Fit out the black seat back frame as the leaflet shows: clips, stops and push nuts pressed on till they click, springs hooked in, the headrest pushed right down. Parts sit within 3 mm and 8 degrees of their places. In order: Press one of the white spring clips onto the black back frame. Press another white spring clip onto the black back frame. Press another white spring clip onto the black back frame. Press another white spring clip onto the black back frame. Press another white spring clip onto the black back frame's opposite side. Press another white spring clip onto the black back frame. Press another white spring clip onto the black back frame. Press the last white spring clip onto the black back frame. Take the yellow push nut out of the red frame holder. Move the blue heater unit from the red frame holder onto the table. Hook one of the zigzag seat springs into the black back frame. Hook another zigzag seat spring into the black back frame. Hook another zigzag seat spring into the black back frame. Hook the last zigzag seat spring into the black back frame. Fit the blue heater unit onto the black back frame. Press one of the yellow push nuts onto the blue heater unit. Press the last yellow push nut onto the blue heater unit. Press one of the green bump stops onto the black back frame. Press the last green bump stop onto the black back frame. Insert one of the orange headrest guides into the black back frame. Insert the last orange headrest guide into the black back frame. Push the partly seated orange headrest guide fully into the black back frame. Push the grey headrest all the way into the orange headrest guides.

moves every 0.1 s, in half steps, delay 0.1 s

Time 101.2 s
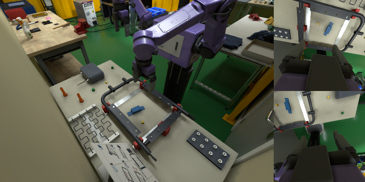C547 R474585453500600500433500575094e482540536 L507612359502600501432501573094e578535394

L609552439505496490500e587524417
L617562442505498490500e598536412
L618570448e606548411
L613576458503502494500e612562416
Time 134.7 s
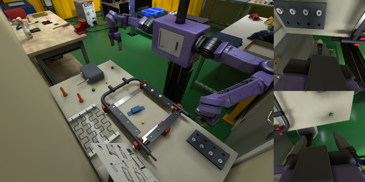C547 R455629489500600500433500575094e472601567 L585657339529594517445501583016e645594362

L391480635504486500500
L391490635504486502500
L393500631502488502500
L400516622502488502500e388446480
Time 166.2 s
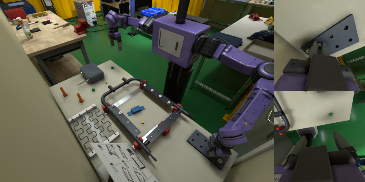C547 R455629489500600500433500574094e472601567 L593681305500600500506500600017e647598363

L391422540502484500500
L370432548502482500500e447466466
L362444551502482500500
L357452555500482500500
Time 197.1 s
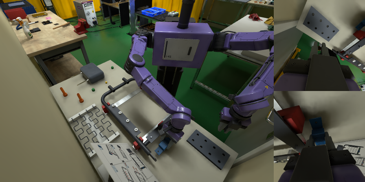C547 R534678315477595479566500425037e494597385 L599647320500600500408500539015e653566379

R525538473502500498500
R520536480
R511530489
R504520496
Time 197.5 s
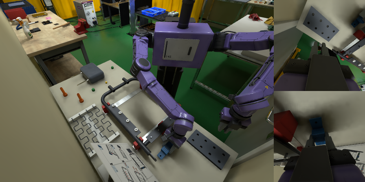C547 R538684311478596481566501425037e503603385 L599647320500600500408500539015e653566379

hold
hold
hold
hold
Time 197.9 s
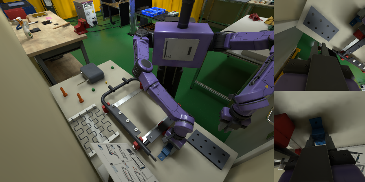C547 R538686310477595480566500425037e505605385 L599647320500600500408500539015e653566379

R500502502
R500502502502498498527
hold
R500500500502500498500
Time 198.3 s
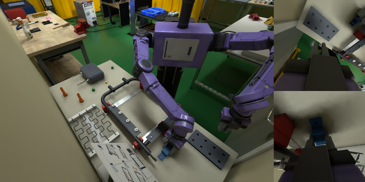C547 R539686310477595480566500425045e505605385 L599647320500600500408500539015e653566379

R500498500
R502496502
R504484504
R507466507
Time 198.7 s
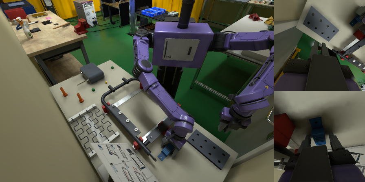C547 R539686310478596481566500425064e504604385 L599647320500600500408500539015e653566379

R507436511e474464499
R503414512502500498500
R477392510504500496500
R447384506507500495500
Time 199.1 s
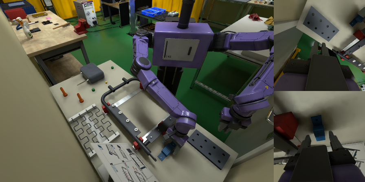C547 R540678312478596481566500425064e501600384 L599647320500600500408500539015e653566379

R409394504507500493500e408442518
R381414505507500491500e395458525
R360442511507500491500e385470536
R349460518509500491488e387480544
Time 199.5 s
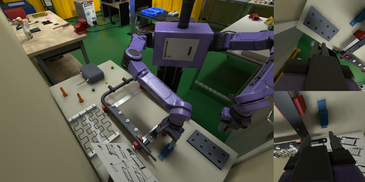C547 R528661313482597483566500425064e488590387 L599647320500600500408500539015e653566379

R346478528509500493500e388490552
R347488538509500493500e391496559
R350498548509500493500e394502567
R351504556507502493500e400504572
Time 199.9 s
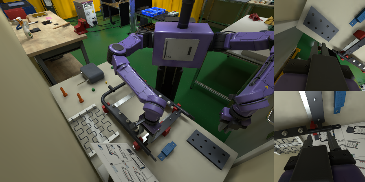C547 R504656316486598487566500425052e470587394 L599647320500600500408500539015e653566379

R356510565507502493500e405510578
R360514571507500493500e410514585
R365518580509500493500e418514592
R368522586509500493500e425516595
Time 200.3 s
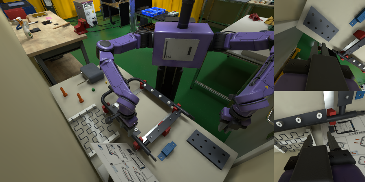C547 R480657326491599491566499425052e453589407 L598647320500600500408500539015e653566379

R373528593509500493500e433518597
R379534598509500493500e441520600
R386542602509500493500e449524601
R394548603507500493500
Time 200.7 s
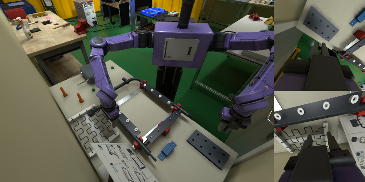C547 R459661340495600495566500425052e441591423 L598647320500600500408500539015e653566379

R409556599507500493500
R426560587507500495500
R451556561
R472550537504500498500
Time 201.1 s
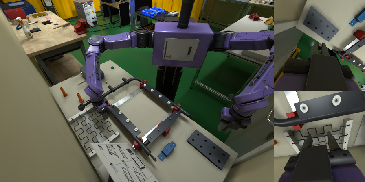C547 R443670356499600499566500425052e435595438 L598647320500600500408500539015e653566379

R488532517
hold
hold
hold
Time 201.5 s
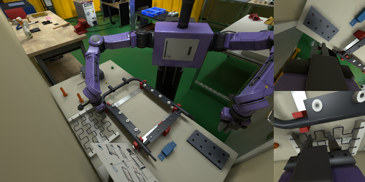C547 R440676361500600501566500425052e435597441 L598647320500600500408500539015e653566379

hold
R502510500
R504520502498500500500
R504532502
R502534502
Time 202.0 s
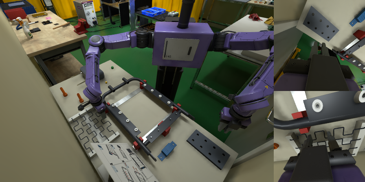C547 R440678361500600500566500425052e435597441 L599647320500600500408500539015e653566379

R502532500
R500528500
hold
R500508500500500500460
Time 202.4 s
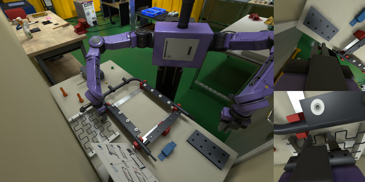C547 R440683361500600500566500425052e435598440 L598647320500600500408500539015e653566379

R500502500500500500460
R500500502500500500462
hold
R500496500
R500482500
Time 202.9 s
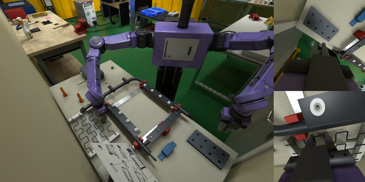C547 R440684361500600500566500425038e435598439 L599647320500600500408500539015e653566379

R500460500500502500500
R502428498500510500500
R506398497500520500500
R511370493500536498500
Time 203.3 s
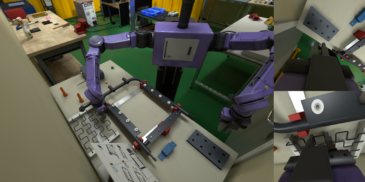C547 R440679361500600500565500424038e434597441 L598647320500600500408500539015e653566379

R519352490500548498500e499474510
R532344483502556498500e503470494
R549346475502558500500e506468481
R572360468502558500500
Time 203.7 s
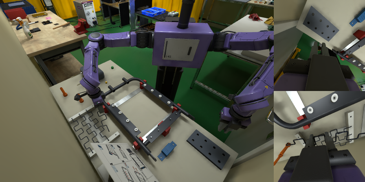C547 R443654359501600499542499409038e434592443 L598647320500600500408500539015e653566379

R595378460502558500500
R621408459502558500500
R639436459502558500500
R655472466500558500500
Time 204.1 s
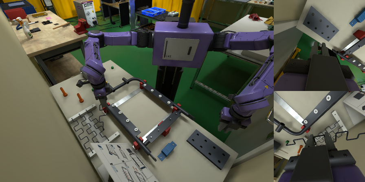C547 R456636354500600500515499401038e437586436 L598647320500600500408500539015e653566379

R660500473500560498500e540464430
R661526485500560498500e542472432
R658542493500560498500e546480431
R655556503500558498500e548482433
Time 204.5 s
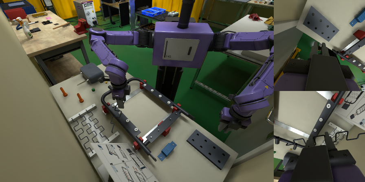C547 R481633349500600500481500402038e443579424 L599647320500600500408500539015e653566379

R650566510498558498500e551486433
R645576518498558498500e555490434
R638586525498558498500e557500434
R622592529500554498500e557506438
